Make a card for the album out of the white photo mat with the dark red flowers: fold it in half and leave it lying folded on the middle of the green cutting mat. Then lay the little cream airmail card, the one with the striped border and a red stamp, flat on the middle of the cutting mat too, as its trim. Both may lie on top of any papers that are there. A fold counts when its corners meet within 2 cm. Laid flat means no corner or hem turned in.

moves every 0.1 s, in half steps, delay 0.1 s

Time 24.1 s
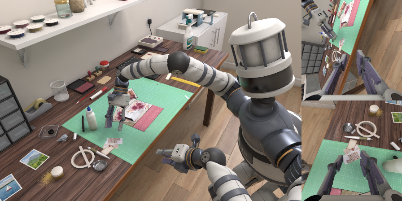C537 R453667428478579442407502537048e521594438 L506662380440558555564576490028e559628283

R477508439470494512500 L481584489482502538500
R478510440470494512500 L482586487482502538500
R479506445473494513500 L485580488482502535500
R486504464482496509500 L493554493489502524500
R495502484 L498522497
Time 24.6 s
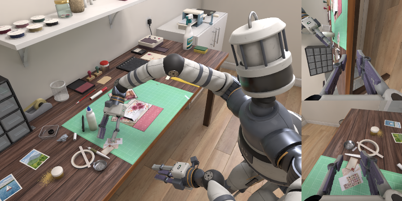C537 R447669414475561425405500532048e518600441 L501681378426545550539589477028e560646284

hold
hold
R516532480
R528560466
R526566467
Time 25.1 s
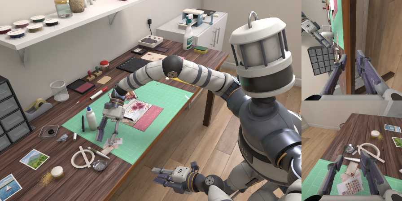C537 R449672411474559423405500532048e517601439 L501683378425544550537590476028e560647284

R510544486
R502524499 L500500500
R501514502
R501508502
R502508499499500498500
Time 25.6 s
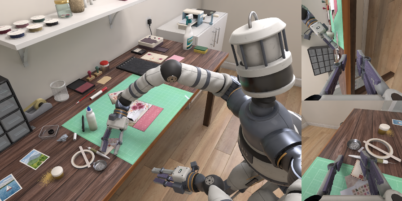C537 R451680408474559423405499532048e516604438 L502683378425544550537590476028e560647284

R507508496
R517508489
R527508483
R535508480
R541508476
